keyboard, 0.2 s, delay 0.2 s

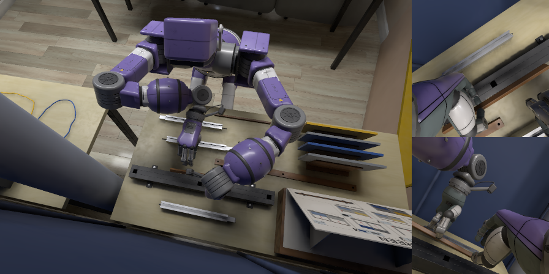R -82 767 267, -11 86 -51, -30 -51 -80, 22, tips 15 28 124, 24 65 125, 6 65 126, -10 40 66. L -3 820 220, 9 68 73, 12 -74 67, 2, tips 18 -34 106, 18 -58 108, 6 -45 65, -10 -38 59. Base. Camera 1657, -4 91 42, 100 4 0

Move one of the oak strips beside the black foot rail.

R> d2 f7 s4 k2 q2 j1 L> x2
